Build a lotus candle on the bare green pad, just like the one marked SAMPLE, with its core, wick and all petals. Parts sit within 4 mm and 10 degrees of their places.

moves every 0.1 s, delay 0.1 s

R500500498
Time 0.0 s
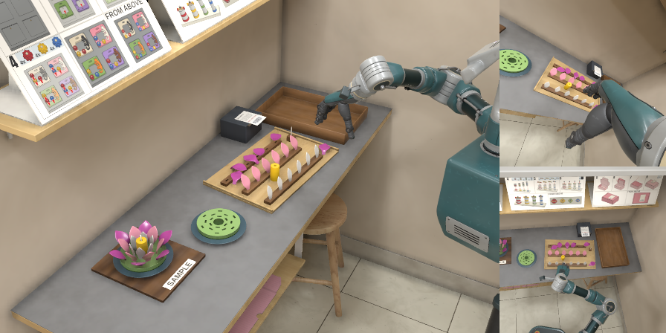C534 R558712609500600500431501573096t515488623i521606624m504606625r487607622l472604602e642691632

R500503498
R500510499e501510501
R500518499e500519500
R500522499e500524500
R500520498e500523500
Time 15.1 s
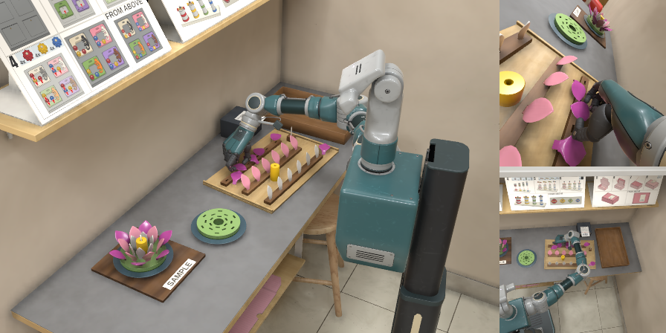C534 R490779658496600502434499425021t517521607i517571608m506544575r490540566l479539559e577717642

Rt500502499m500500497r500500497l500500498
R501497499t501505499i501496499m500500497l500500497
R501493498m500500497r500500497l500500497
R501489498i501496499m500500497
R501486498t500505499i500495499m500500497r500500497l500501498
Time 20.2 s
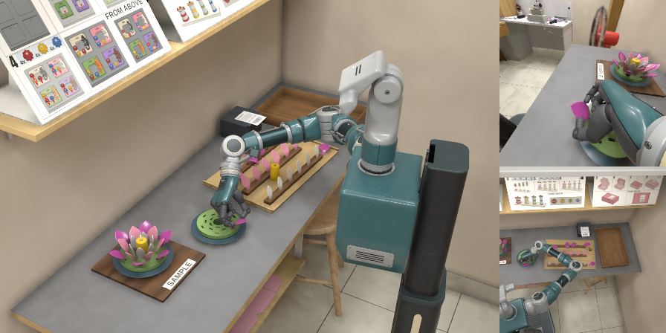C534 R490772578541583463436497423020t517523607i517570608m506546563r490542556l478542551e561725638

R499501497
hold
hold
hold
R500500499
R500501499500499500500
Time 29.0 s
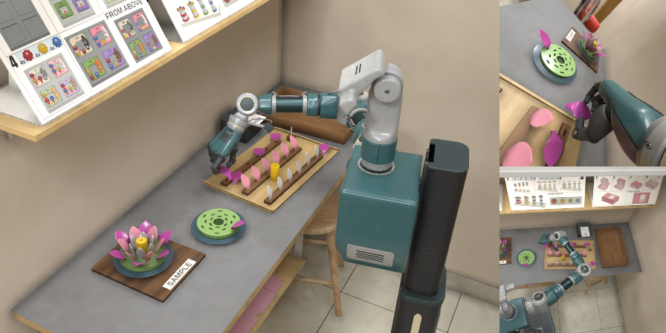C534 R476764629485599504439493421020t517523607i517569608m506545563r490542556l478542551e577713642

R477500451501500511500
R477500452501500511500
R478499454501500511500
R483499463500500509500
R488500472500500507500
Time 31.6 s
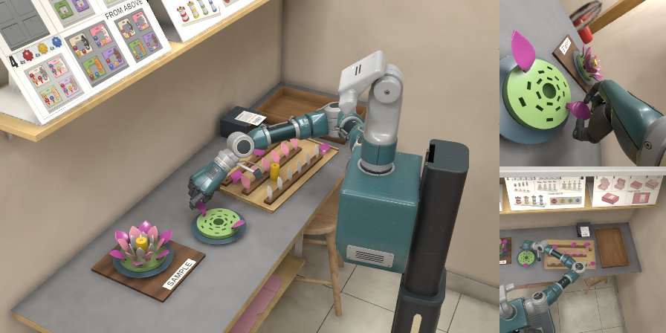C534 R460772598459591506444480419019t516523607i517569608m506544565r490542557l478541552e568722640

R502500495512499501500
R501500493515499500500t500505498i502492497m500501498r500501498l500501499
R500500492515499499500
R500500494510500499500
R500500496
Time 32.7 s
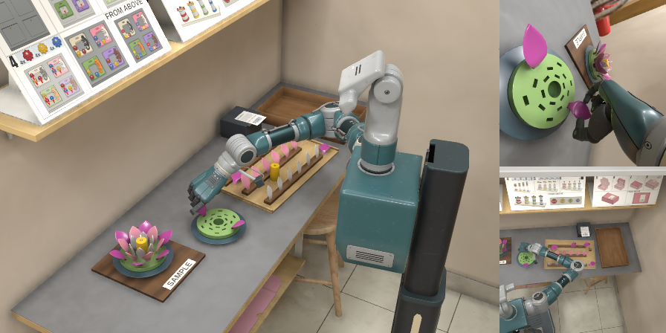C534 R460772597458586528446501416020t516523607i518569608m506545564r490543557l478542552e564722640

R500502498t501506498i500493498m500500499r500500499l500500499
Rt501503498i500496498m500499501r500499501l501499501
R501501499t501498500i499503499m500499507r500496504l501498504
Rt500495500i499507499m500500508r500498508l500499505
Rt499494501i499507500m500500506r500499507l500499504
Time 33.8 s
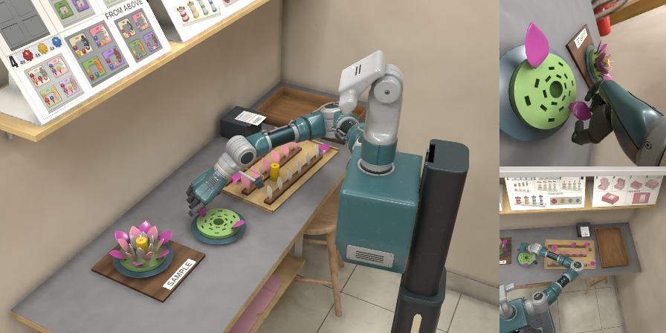C534 R460773597458587528446501416028t516517607i516576608m506544574r490540566l478540559e564722640

R503488504500502500500l501499501
R512483508499504499500
R521481518498507497500
R526484529497510496500
R526491538495512495500
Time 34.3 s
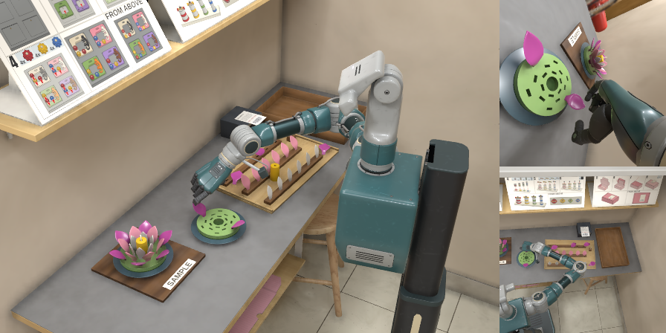C534 R465766603463588529440501420028t516517606i516576608m506544574r490540566l479539560e569719641

R524496544495513495500
R523499546495514495500
R523499546495514495500t500499500i500501500
R523499546494513495500
R523499546494513496500
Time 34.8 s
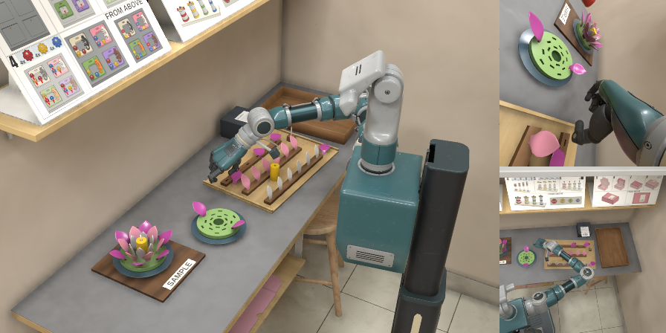C534 R478765626477593527423499437028t516517607i516577608m506544574r490540566l479539560e585711643

R524499546494514496500
R524499546495514496500
R524499547494513497500
R523499547494513497500
R523499547494514498500
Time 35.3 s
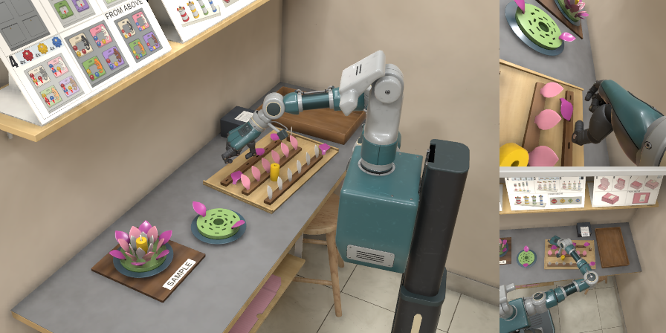C534 R491765650489597520410498457029t516517607i516577608m506544574r490540566l479539560e596704641

R524499546494514498500
R524499546493514498500
R524499545493513498500
R521500540494511499500
R517502533496510499500
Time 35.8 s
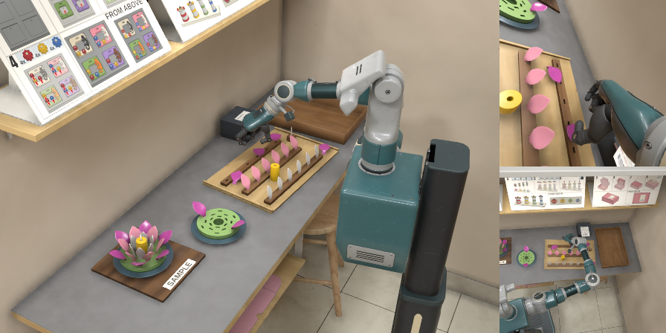C534 R503765674496599510402498480029t516517607i516577608m506544574r490540566l479539560e600701640

R511512521498507499500
R506522511499503500500
R502518503
R501507500
hold
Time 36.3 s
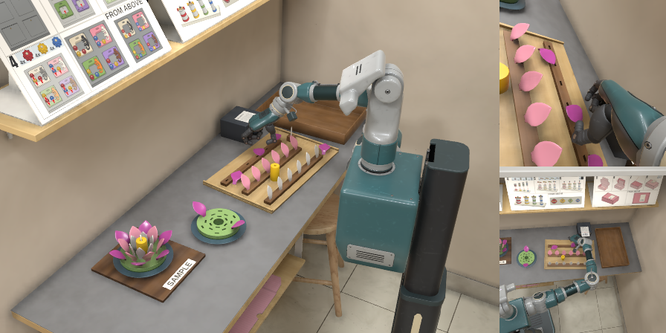C534 R507772683497600506401497488029t516517607i516577608m506544574r490540566l479539560e599703641

hold
hold
R500504499499501499500
R499508500499502498500
R499512500499502498500
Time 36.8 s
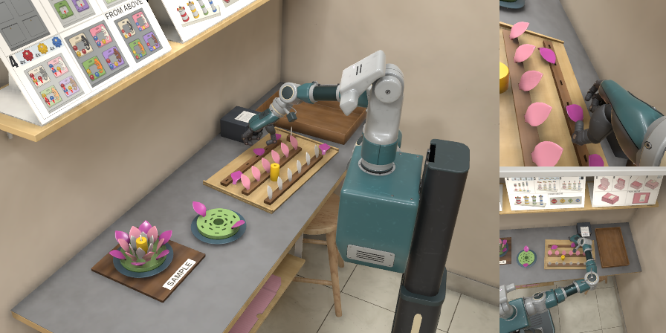C534 R508773683498600506401498489029t516517607i516577608m506544574r490540566l479539560e598703641

R500513500
R501512499
R501509499
hold
hold
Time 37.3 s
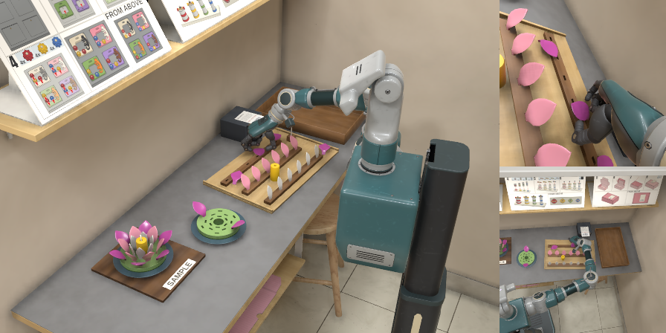C534 R507779683499600505400500490029t516517607i516577608m506544574r490540566l479539560e596706641

hold
Rt500505500i500495500
hold
Ri500495500
Rt501503500i501495500
Ri501495500
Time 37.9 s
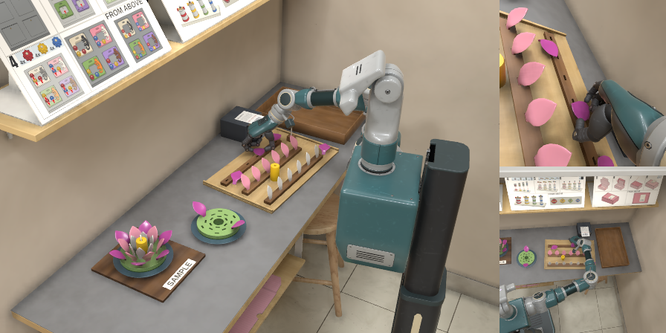C534 R507779683499600505400500490022t516521607i517572608m506544574r490540566l479539560e596706641

Ri501495500
Rt499499499i500499499r500500499
Rt499501499i500497498m500500498r500500497l500501498
R501499499t500503499m500500497l501500497
R500495499t501506499i501494499m500500497r500500497
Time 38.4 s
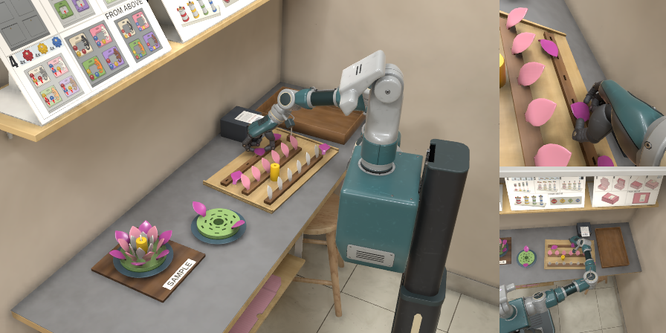C534 R507779683499600505400500490020t516521606i517569607m506544573r490540565l479539559e596706641

R500491499m500500497r500500497l501500497
R500487498t500506498i501493498m500500497r500500497
R501485498m500500497r500500497l500500498
R501484499m500500497r500500497l500500498
R501487499
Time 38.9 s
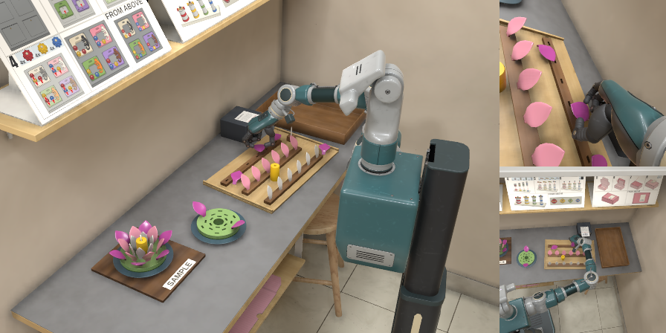C534 R507774683499600505400500490020t517522607i517569608m506544568r490540561l479539555e597705641

Rm500500497r500501497l500501498
hold
R500499499m500500497l500501498
hold
R499491495500501500500m500501498r499501499l500501499
R498477488500501499500
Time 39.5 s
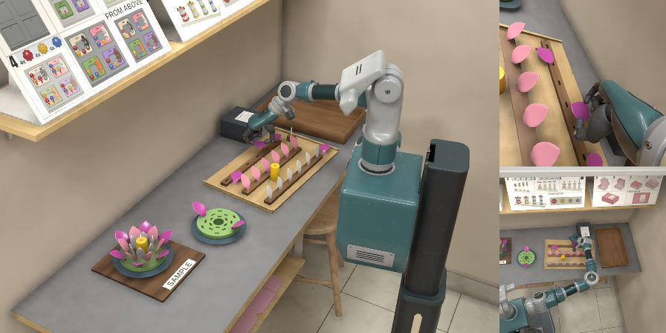C534 R507771683499600505400500490020t517522607i517569608m506544564r490541557l478541552e597704641

R494470477500502499500
R491474464499502498500r500502499
R487485454498503498500
R485493449498503498500
R485498447497504498500
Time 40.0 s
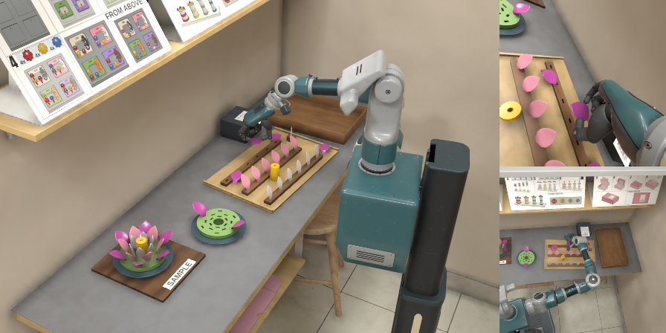C534 R503761670502600504400502494020t517522607i517569608m506545563r490543556l478541551e601700640

R485499446497504498500
R485499446497504498500
R485500447498503498500
R485500447497503497500
R485499447497504497500
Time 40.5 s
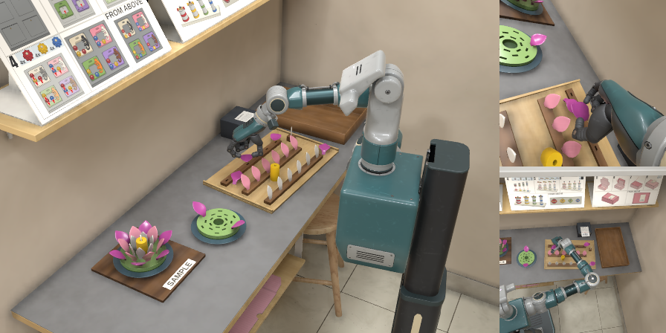C534 R495761643506600500400506500020t517522607i517569608m506545563r490543556l478541551e598702641

R485499446497504498500
R485500446498504498500
R485500447498504498500e470516502
R485499447498504498500
R485499447497503498500
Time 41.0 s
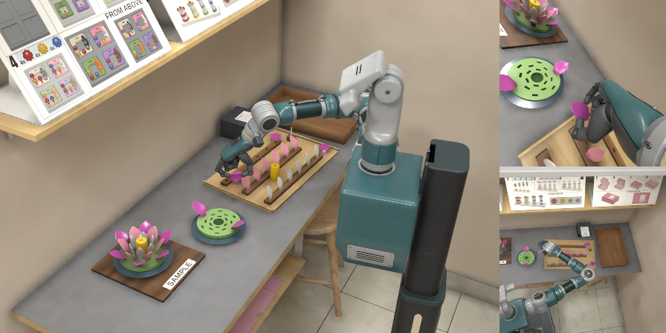C534 R487761616510599495401510507020t517522607i517569608m506545563r490543556l478541551e585711642

R486500447497503498500
R486500447497504498500
R486500446498504498500
R485499447498504497500e450516486
R485499447497503498500e451512483
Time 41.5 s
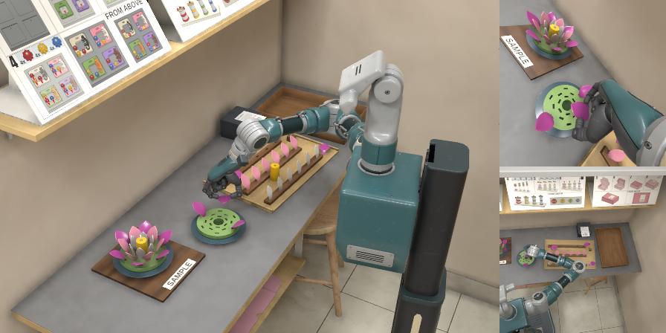C534 R479761589513599490402514513020t517522607i517569608m506545563r490543556l478541551e563721640

R487506453497503498500e459514482
R490517463
R494525475499502499500
R498527487
R500520495
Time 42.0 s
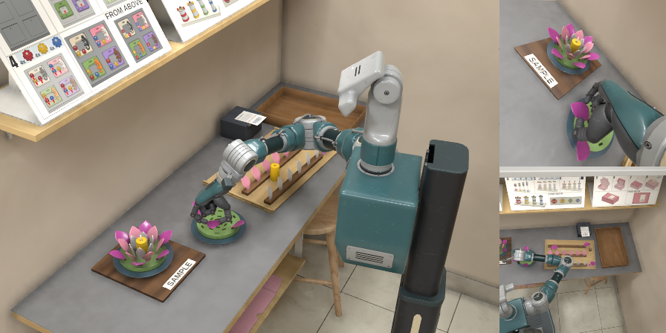C534 R473766568516598486403518517020t517522607i517569608m506545563r490543556l478541551e544729631

R501510498
hold
hold
R500499499
R500499501496500500500
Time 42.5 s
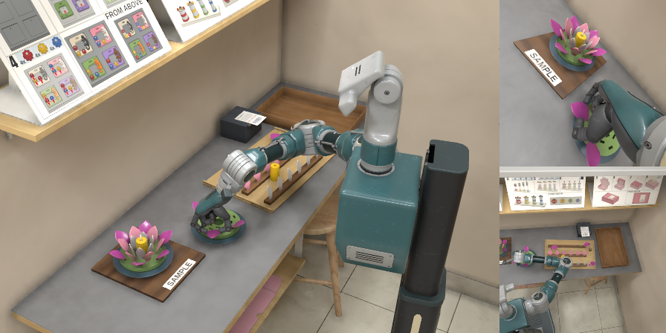C534 R473772567516598486403518518020t517522607i517569608m506545563r490543556l478541551e545732631

R501499503489500501500
R502499506483500502500
R502498506481500501500
R501499504484500501500t498505498i501492497
R500501501
